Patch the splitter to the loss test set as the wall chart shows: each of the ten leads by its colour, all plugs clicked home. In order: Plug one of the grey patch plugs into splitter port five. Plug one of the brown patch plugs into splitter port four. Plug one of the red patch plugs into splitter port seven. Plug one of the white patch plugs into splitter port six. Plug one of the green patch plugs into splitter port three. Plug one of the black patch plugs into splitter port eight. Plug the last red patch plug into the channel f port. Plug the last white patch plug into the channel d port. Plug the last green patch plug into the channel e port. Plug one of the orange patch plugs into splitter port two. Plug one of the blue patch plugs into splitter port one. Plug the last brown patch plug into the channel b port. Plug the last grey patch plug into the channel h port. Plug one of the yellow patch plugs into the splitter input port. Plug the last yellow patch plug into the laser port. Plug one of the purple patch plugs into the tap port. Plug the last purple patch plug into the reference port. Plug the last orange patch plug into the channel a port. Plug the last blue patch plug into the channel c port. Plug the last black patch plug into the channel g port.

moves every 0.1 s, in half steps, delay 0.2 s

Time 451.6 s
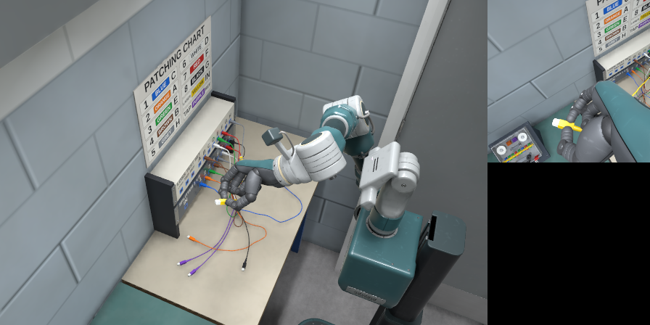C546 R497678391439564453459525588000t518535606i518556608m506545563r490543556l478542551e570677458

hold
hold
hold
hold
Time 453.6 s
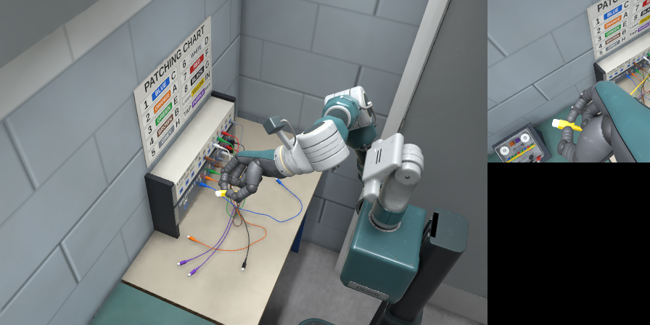C546 R497673392439564453459526588000t518536606i518556608m506545563r490543556l478542551e570671458

hold
hold
hold
hold
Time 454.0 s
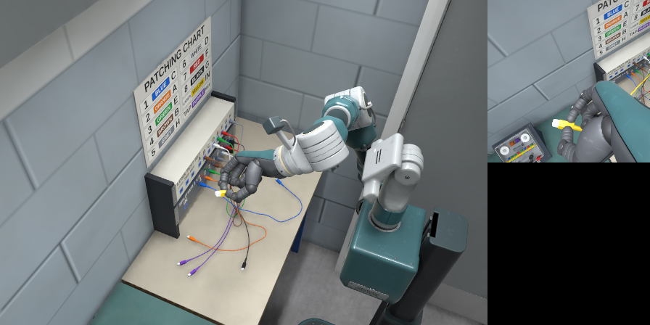C546 R497673391439564453459526588000t518535606i518556608m506545563r490543556l478542551e570671457

hold
hold
hold
hold
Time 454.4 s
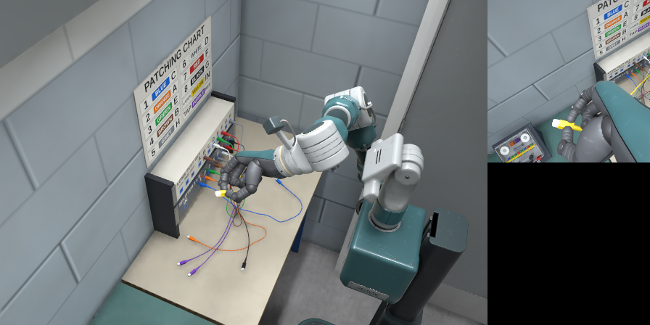C546 R497673391439564453459526588000t518535606i518556608m506545563r490543556l478542551e570671457

hold
hold
hold
hold
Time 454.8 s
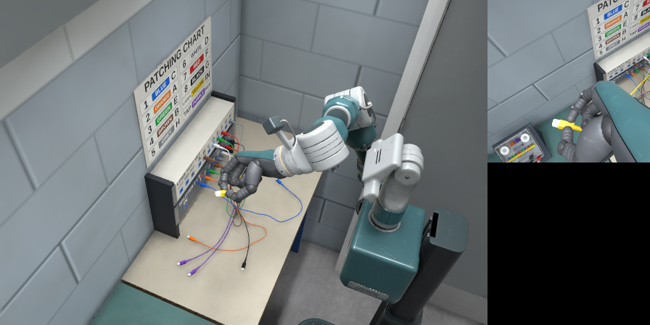C546 R497673391439564453459526588000t518535606i518556608m506545563r490543556l478542551e570671457

hold
hold
hold
hold
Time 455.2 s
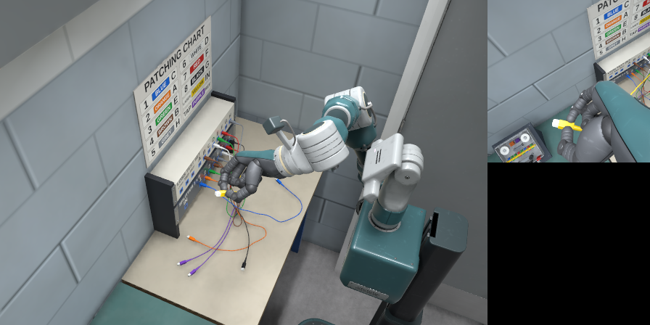C546 R497673391439564453459526588000t518535606i518556608m506545563r490543556l478542551e570671457

hold
hold
R509492520496502502500e514490523
R519482542494502506500e529484548
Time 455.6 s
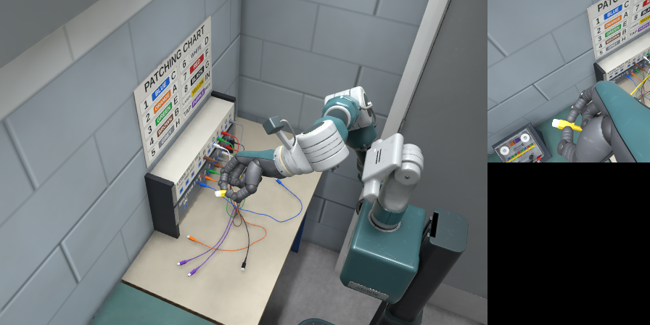C546 R497673391439564453459526588000t518535606i518556608m506545563r490543556l478542551e570671457

R527472568492502509500t502507497e528490573
R530470579490502513500
R528470585488502512500t501507497
R529468583490502513500
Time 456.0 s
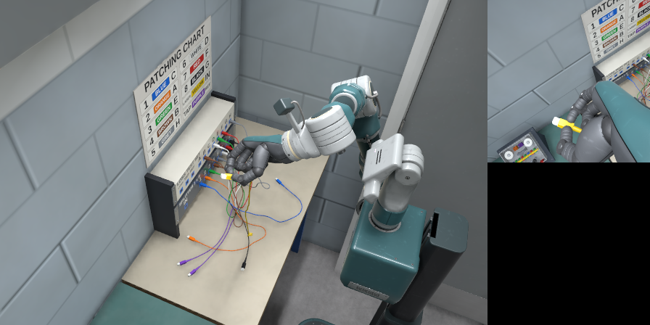C546 R501668404434557451459528587000t520535606i519556608m506545563r490543556l478542551e576669471

R530468581490504513500
R531468580490504513500
R533470581489504510500t500506497
R533472581489504510500
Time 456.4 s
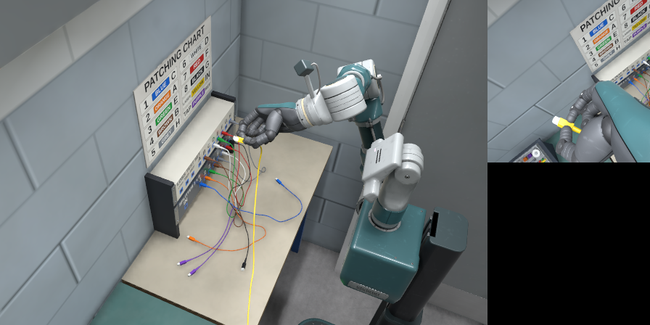C546 R506662420429548448458531585000t520535606i519556608m506545563r490543556l478542551e582670485

R535474577491504511500
R538478577494506510500
R543482575495508509500
R548484576495508509500e551524554
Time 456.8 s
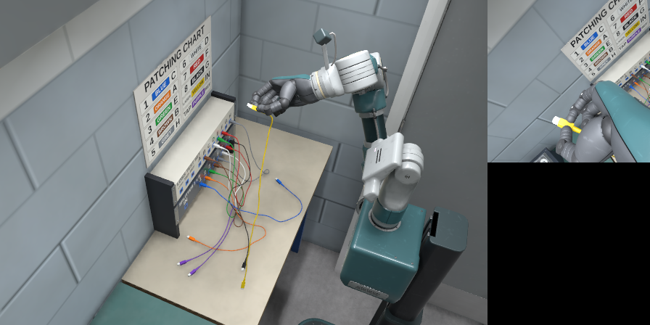C546 R514655440423537447458534584000t520535606i519556608m506545563r490543556l478542551e591676503

R551486575495508509500e555526552
R553490574496510507500
R553492574497510505500
R553494572499510506500
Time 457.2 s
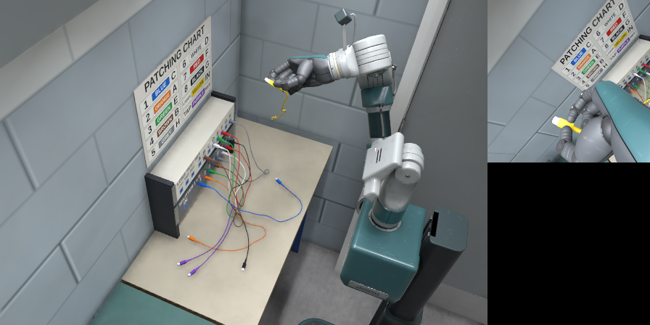C546 R524652457418530451461535586000t520535606i519556608m506545563r490543556l478542551e602681514

R553494572499510506500t499507497
R554494573499510506500
R554494573499510506500
R554494573499510506500e550538530
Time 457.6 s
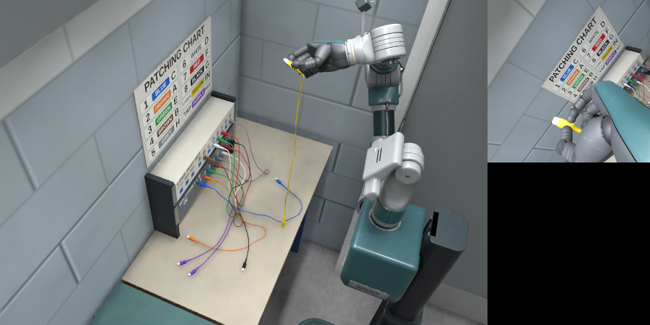C546 R534651472414526456465534587000t519535606i519556608m506545563r490543556l478542551e609686520

R554494573497510505500
R555494571497510505500
R552496573500510504500
R551500575501510505500
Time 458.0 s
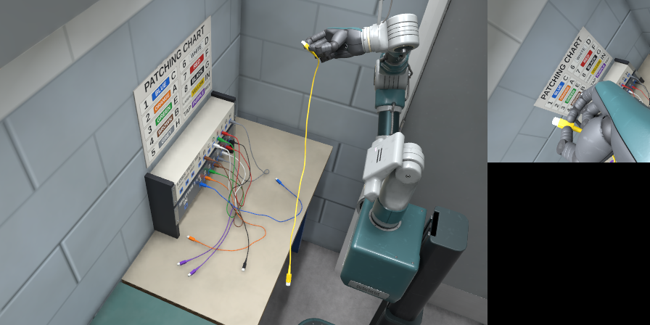C546 R545649488410521462470535589000t519535606i519556608m506545563r490543556l478542551e619694527

R551502575501510505500
R551506575501510503500
R548510576502510501500e537544516
R545512576504510500500
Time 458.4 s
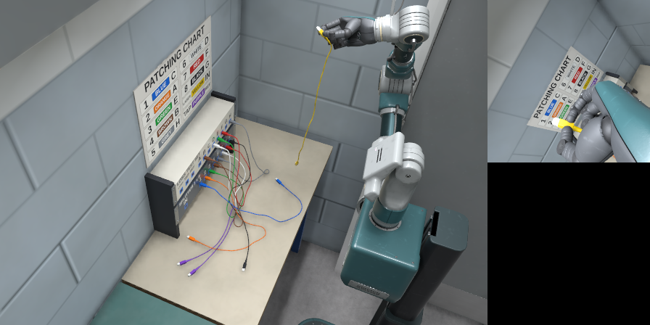C546 R557650508407518469476533591000t519535606i518556608m506545563r490543556l478542551e627705533

R544516578504510500500
R541518579504510500500
R541520579505510499500
R542520577505512499500
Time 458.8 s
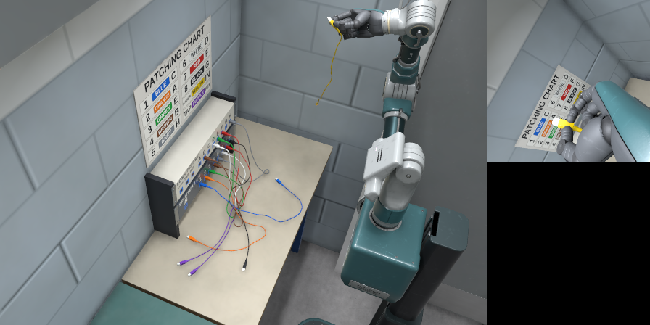C546 R566653525405518476482531593000t519535606i518556608m506545563r490543556l478542551e633714535

R539526575504510498500
R534532575503510495500
R531542572504510493500
R525554567503508490500
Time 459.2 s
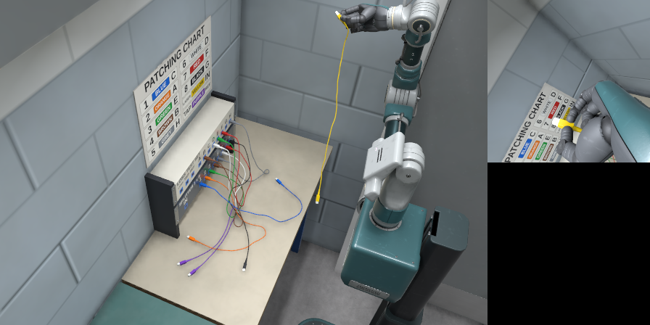C546 R575659543404521483489528595000t519535606i518556608m506545563r490543556l478542551e637723537

R517564557503506488500
R511568547504504486500
R505558531503502488500
R501542517501502491500i501493497
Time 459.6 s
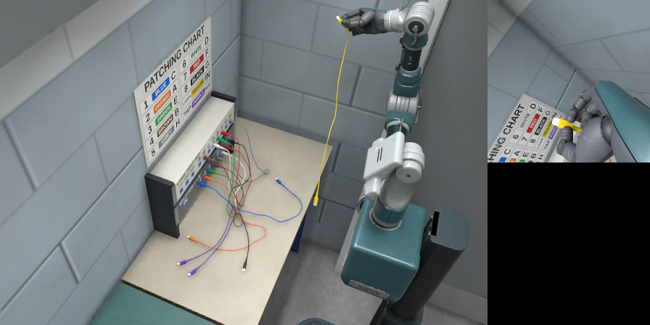C546 R579672556405529488496526596000t519535606i518556608m506545563r490543556l478542551e642733538

R499522506
hold
hold
hold
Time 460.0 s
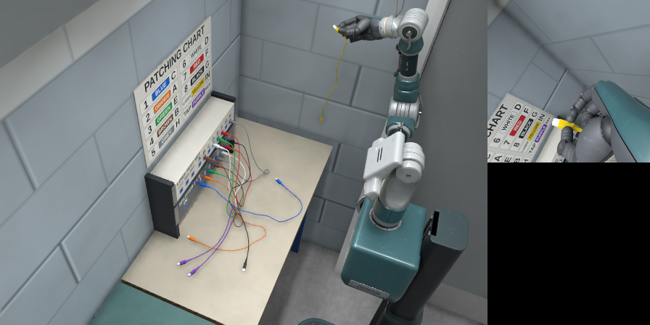C546 R579678559406533489497526597000t518535606i518556608m506545563r490543556l478542551e644737538

hold
hold
hold
hold
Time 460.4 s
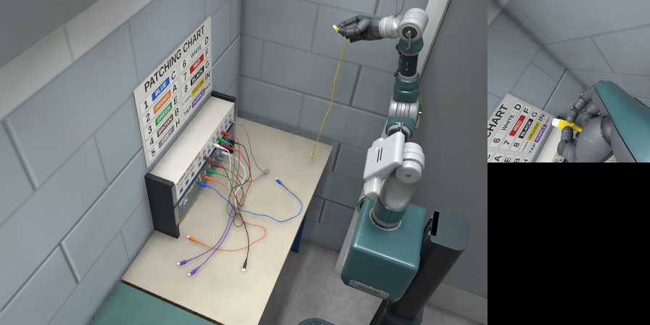C546 R579678559406533489497526597000t518535606i518556608m506545563r490543556l478542551e644737538

hold
R499498495
hold
hold
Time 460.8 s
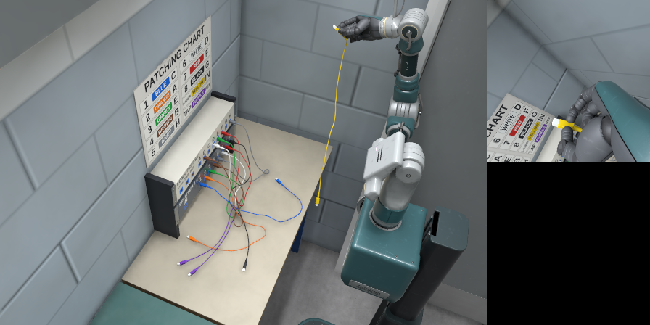C546 R579678559406533489497526597000t518535606i518556608m506545563r490543556l478542551e644737538

hold
hold
hold
hold
